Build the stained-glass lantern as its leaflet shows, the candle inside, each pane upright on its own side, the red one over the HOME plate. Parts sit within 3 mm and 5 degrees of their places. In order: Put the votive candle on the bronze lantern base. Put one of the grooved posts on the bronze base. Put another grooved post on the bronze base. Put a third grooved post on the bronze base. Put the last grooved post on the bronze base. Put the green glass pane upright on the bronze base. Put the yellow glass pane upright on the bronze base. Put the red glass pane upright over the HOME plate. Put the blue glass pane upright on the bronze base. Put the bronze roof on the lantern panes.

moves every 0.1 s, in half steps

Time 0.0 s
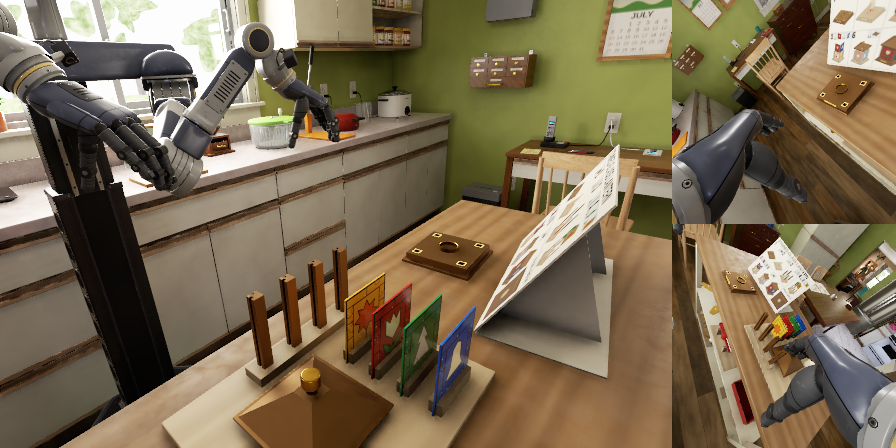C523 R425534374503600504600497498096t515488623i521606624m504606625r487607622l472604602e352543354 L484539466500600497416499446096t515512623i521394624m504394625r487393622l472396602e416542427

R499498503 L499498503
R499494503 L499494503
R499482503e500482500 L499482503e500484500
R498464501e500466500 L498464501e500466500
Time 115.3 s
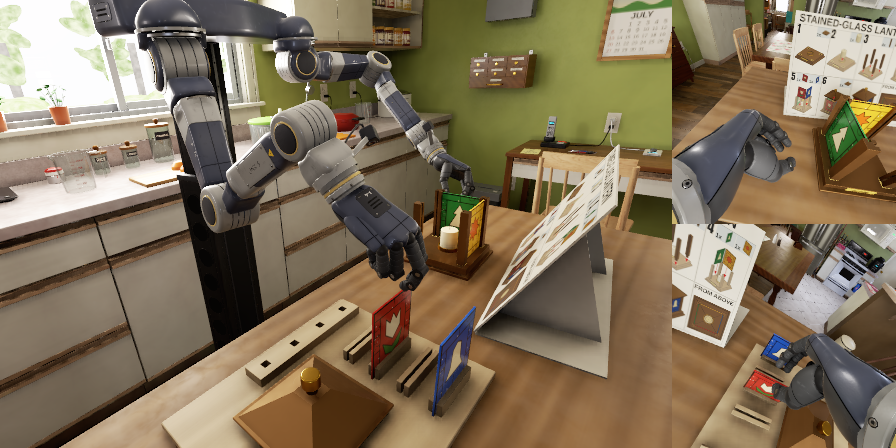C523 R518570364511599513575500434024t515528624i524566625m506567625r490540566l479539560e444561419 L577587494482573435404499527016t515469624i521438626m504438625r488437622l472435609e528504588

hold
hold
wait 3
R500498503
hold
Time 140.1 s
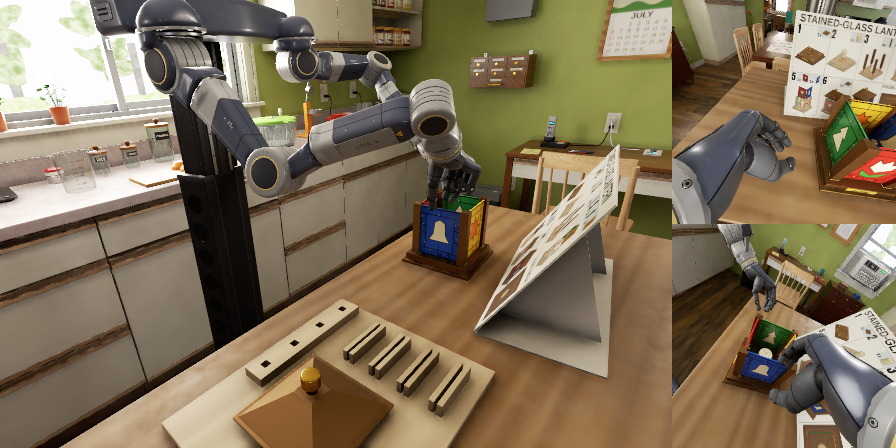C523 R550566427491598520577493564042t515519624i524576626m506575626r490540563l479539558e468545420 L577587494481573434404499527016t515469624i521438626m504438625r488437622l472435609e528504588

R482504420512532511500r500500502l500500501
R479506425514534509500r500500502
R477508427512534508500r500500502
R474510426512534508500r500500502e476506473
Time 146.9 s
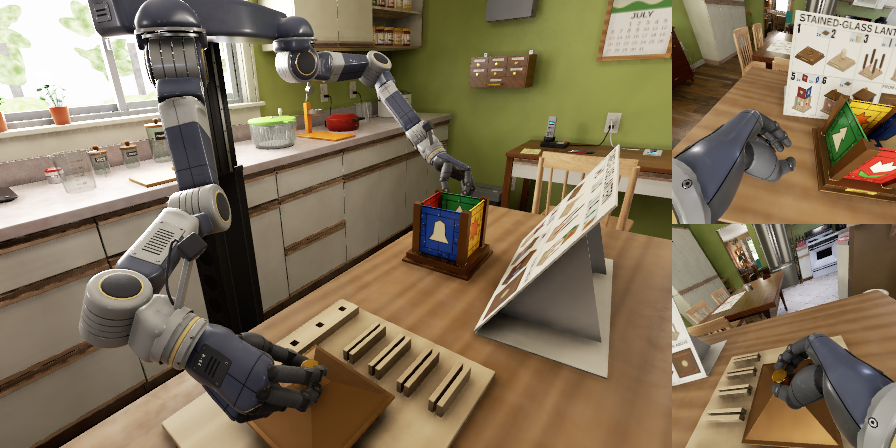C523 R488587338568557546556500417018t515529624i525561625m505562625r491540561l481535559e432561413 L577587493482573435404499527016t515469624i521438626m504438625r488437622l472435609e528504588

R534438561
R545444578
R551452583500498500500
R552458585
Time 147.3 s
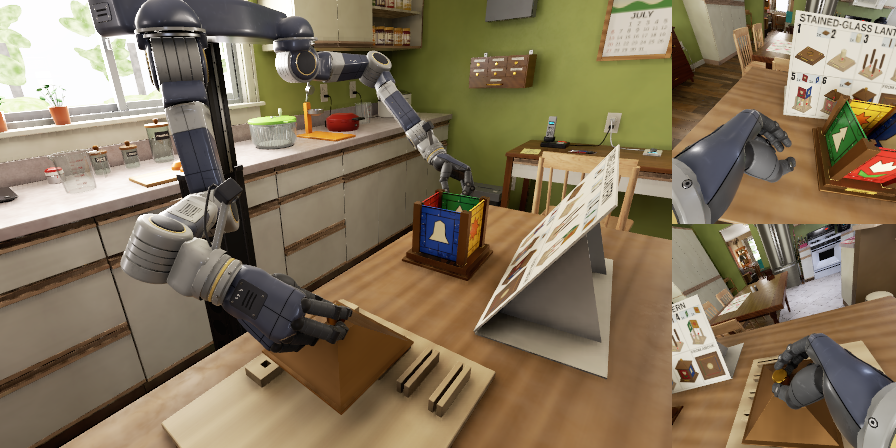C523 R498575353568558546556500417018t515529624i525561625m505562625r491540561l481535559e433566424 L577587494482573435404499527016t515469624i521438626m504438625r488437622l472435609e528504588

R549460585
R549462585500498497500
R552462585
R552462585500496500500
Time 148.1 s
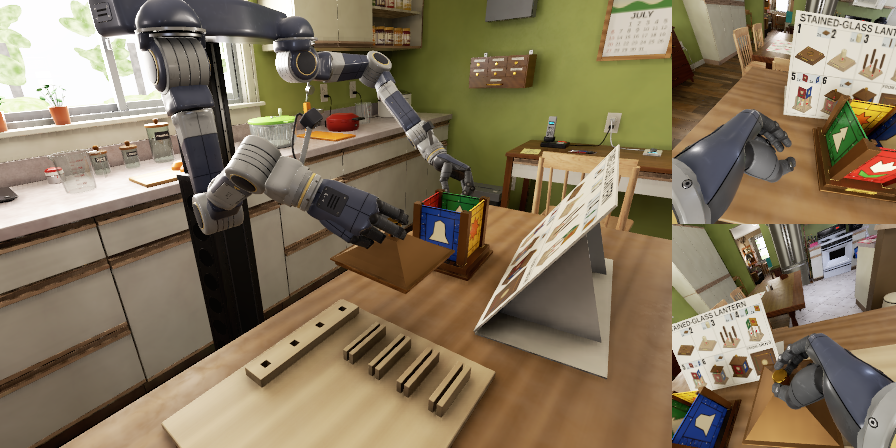C523 R521559391567558547558500419018t515529624i525561625m505562625r491540561l481535559e430570440 L577587494481573434404499527016t515469624i521438626m504438625r488437622l472435609e528504588

R551466586
R552470588
R553472586500498500500
R553474586
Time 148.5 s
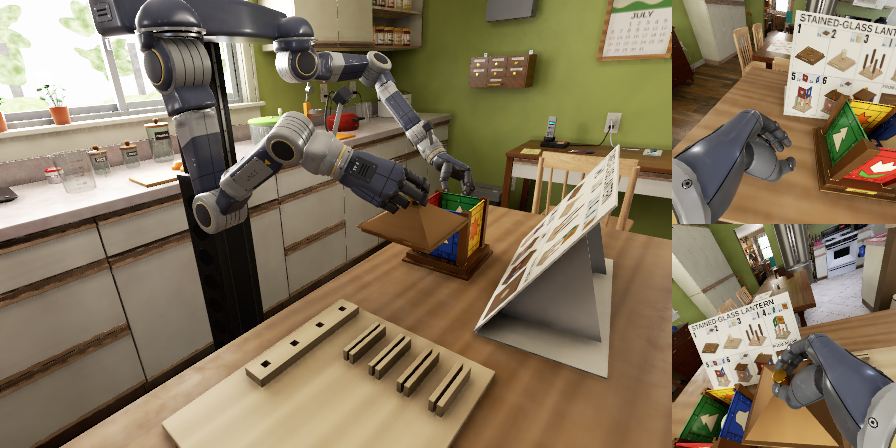C523 R534553410566558548559500419018t515529624i525561625m505562625r491540561l481535559e431570442 L577587494482573434404499527016t515469624i521438626m504438625r488437622l472435609e528504588

R553478586
R555480588500498497500
R555484588
R555490588
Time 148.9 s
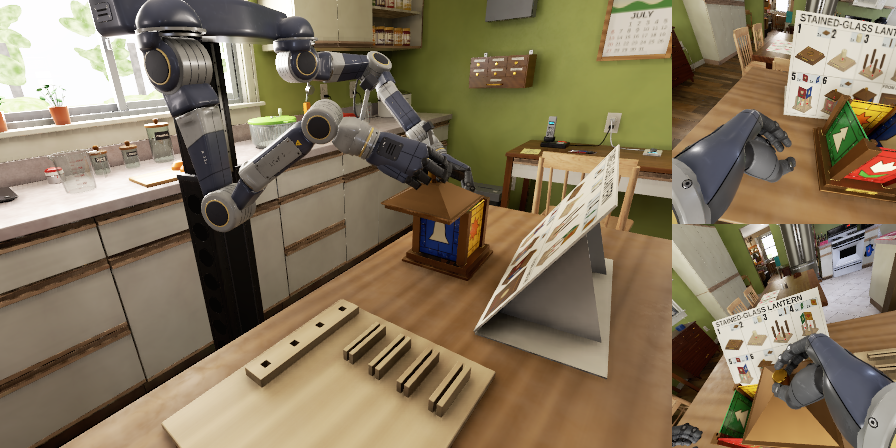C523 R547549429566557549560500420018t515529624i525561625m504562625r491540561l481535559e436569442 L577587494482573434404499527016t515469624i521438626m504438625r488437622l472435609e528504588

R553494586500500500500
R551502583
R546510575e532488503
R531516553
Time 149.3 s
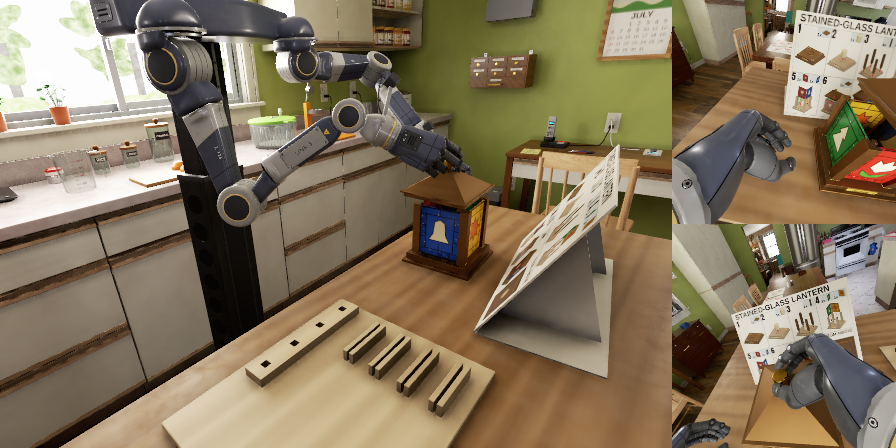C523 R559550447566557549560500420018t515529624i525561625m504562625r491540561l481535559e444567443 L577587494481573434404499527016t515469624i521438626m504438625r488437622l472435609e528504588

R515516529
R504510513
R498504504
hold
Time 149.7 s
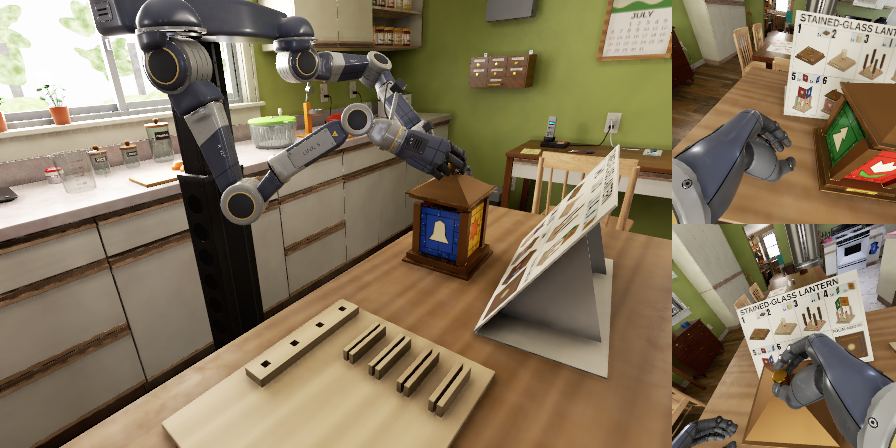C523 R561553452566557549560500420018t515529624i525561625m504562625r491540561l481535559e445567444 L577587494482573434404499527016t515469624i521438626m504438625r488437622l472435609e528504588

hold
hold
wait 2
R493496495
hold
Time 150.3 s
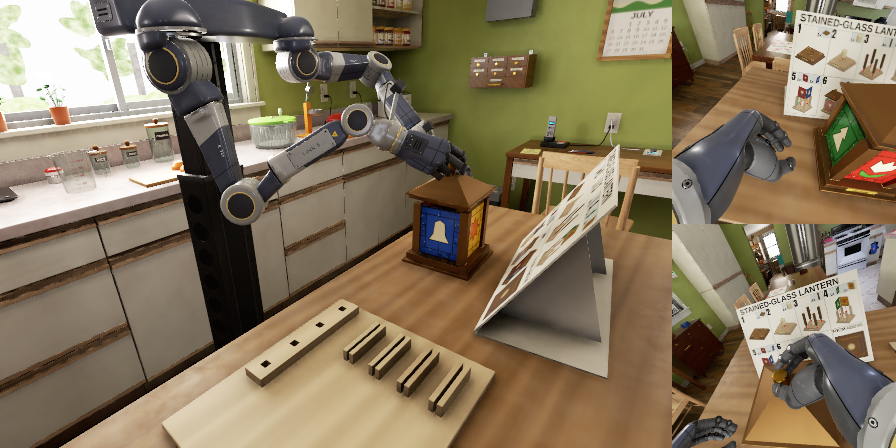C523 R561553451566557549560500420018t515529624i525561625m504562625r491540561l481535559e444567444 L577587494481573434404499527016t515469624i521438626m504438625r488437622l472435609e528504588

hold
hold
hold
R497500500497498500500
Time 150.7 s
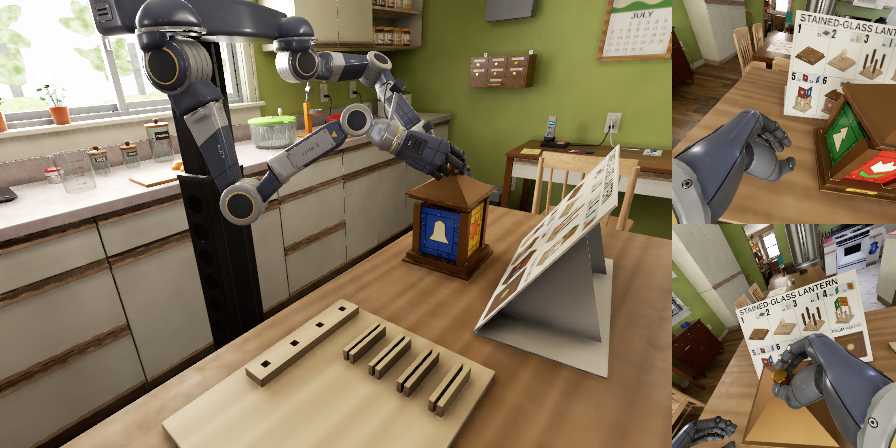C523 R561553451566557549560500420018t515529624i525561625m504562625r491540561l481535559e444567444 L577587494481573434404499527016t515469624i521438626m504438625r488437622l472435609e528504588

R497502500496498498500
R497504497496498498500
R497504497496498498500
R496506498496498498500
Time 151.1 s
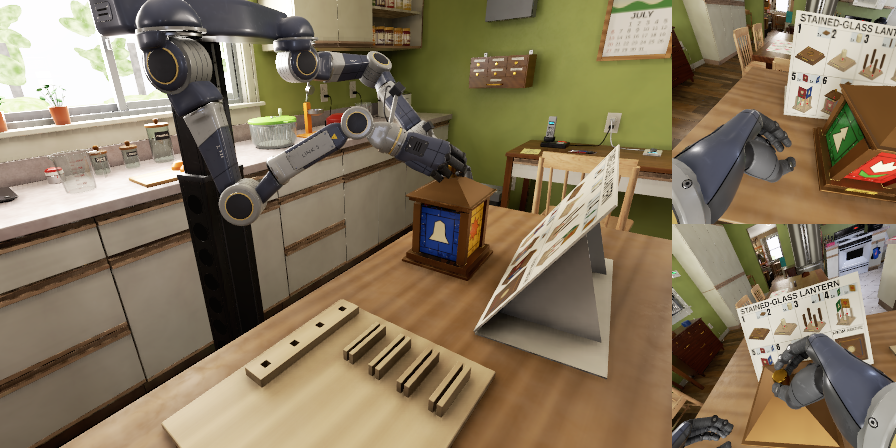C523 R561555451565558548561497421018t515529624i525561625m504562625r491540561l481535559e444567444 L577587494481573434404499527016t515469624i521438626m504438625r488437622l472435609e528504588

R497508500
R497508500
R496508498
R496508498
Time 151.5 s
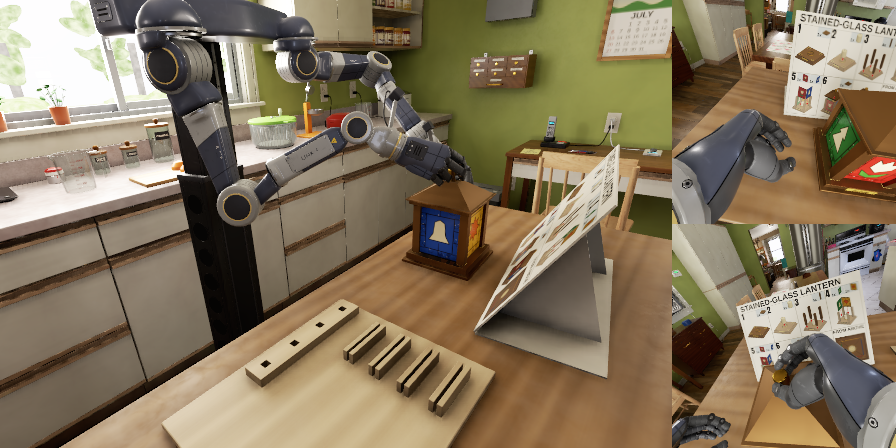C523 R561557451565559548561496421018t515529624i525561625m504562625r491540561l481535559e442568444 L577587494481573434404499527016t515469624i521438626m504438625r488437622l472435609e528504588

R496506498
R496502498
R496502498
hold
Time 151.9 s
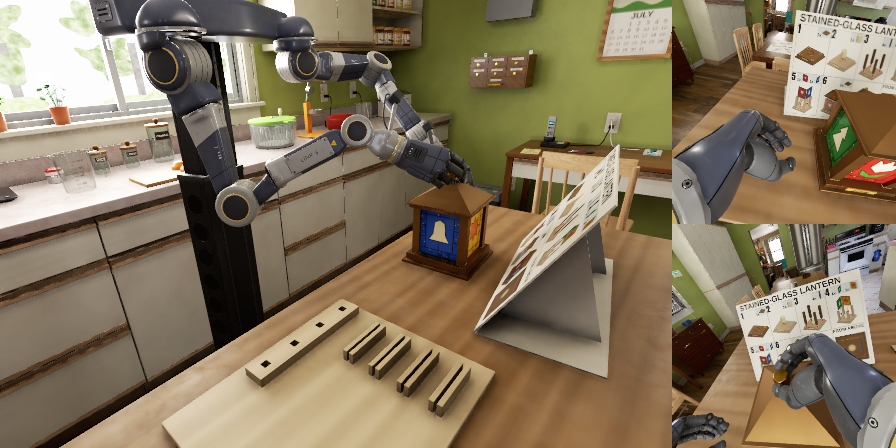C523 R561558451566559548561495421017t514529624i526560625m504563625r491540561l481535559e442568444 L577587494481573434404499527016t515469624i521438626m504438625r488437622l472435609e528504588

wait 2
R497496500500500500500
R499496501
hold
R499498501
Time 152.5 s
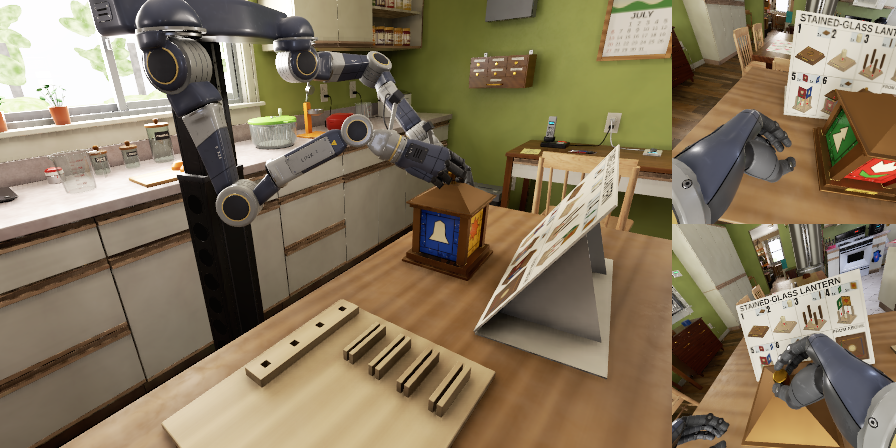C523 R562558451566559547561495421017t514529624i526560625m504562625r491540561l481535559e442568444 L577587494481573434404499527016t515469624i521438626m504438625r488437622l472435609e528504588

R499500501
R497502500
hold
R497502500500500500500
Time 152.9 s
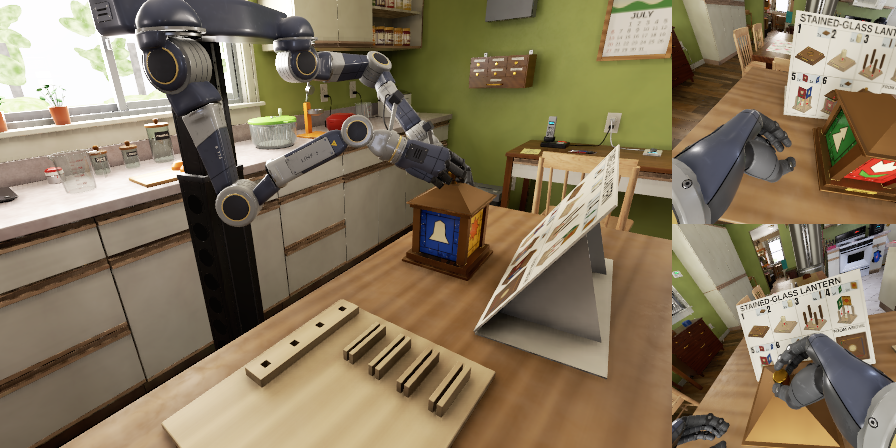C523 R562558451566558547561495421017t514529624i526560625m504563625r491540561l481535559e442568444 L577587494482573434404499527016t515469624i521438626m504438625r488437622l472435609e528504588

hold
hold
Rt503523492i497489496m500488495l500500501 Lt500504500i500496500m500496500r500497500l500497500
R497500500t501508498i499496499m500496499 L497496500t500512500i500488500m500488500r500488500l501490500
Rt500499500i500501500m500501500l501500500 Lt500520500i500482500m500484500r500480500l500481500
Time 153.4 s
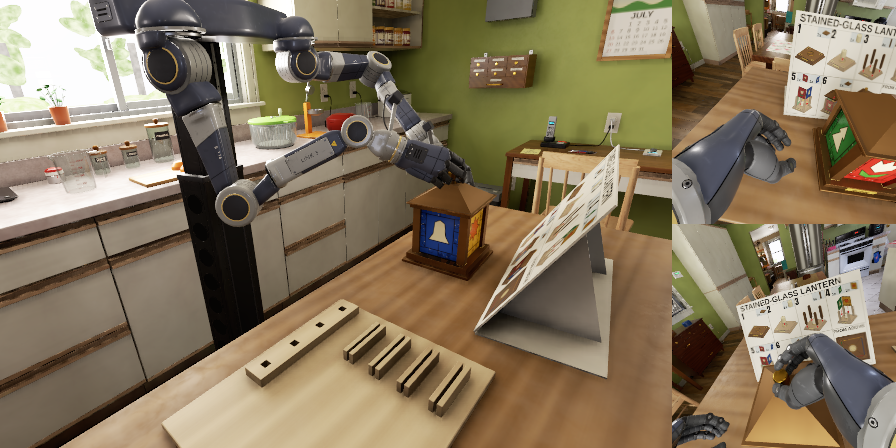C523 R562558451566558547561494421018t514529624i526560625m504563625r491540560l481535560e442568444 L577587494481573434404500527024t515472625i521434626m504434625r488433622l472432610e528504588

R497496500t500498500i500502500m500502500l501500500 L499494501t500525500i500477500m500480501r500475500l500479500
R497480500t500497500i500503500m500503500 L505490517t500527500i500473500m500477501r500479501l500479497
R497462500t500496500i500504500m500504500 L511484539t500524499i500476499m500474500r500479500l501483494
R493448498t501490500i500513500m501512500r500500502l500501500 L517474558t500517498m500479499l500485493
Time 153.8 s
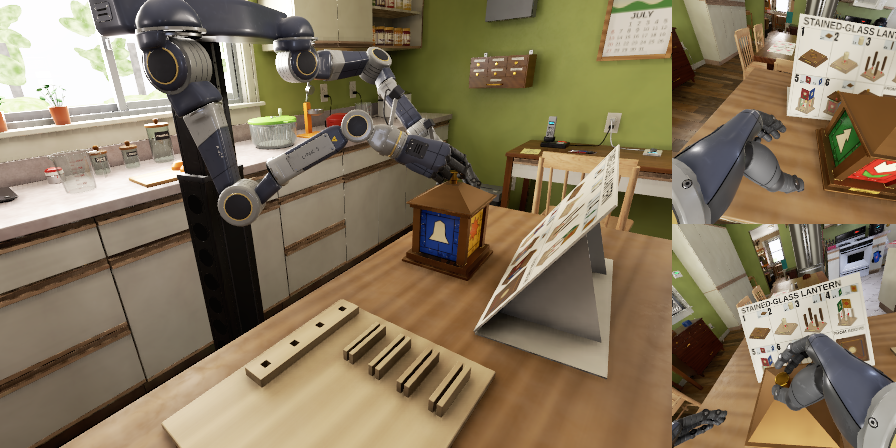C523 R562554451566559547561495421025t514525624i526564625m504566626r491540560l481535559e444567444 L578585498482573434404500527085t515504625i521402626m504406626r487405623l473405607e528499588

R483446499t501483500i499520500m501519500r500501503 L518468565i500492498r500489499
R453454499t501477500i499526500m501521500r499501503l499501500 L514474555r500494499l499494497
R425466500t500476500i498527500m501525499r499501503l500501500 L509482535l499497498
R409474498t500477499i498520500m501523500l500501500 L503488516
